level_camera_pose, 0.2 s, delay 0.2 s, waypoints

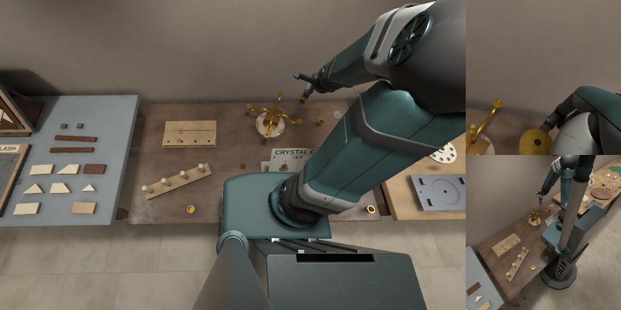R 278 580 475, -17 98 0, 50 9 86, 22, tips 14 20 124, 14 71 125, 6 44 63. Base. Head 0 69. Camera 873, 0 93 36, 100 0 0
R570645369483598500550509586022t500500500i500500500m500500500 B500500500 E500500

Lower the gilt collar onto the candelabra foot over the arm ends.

R555645375466589530566500575008t502519495i503481495 E500495
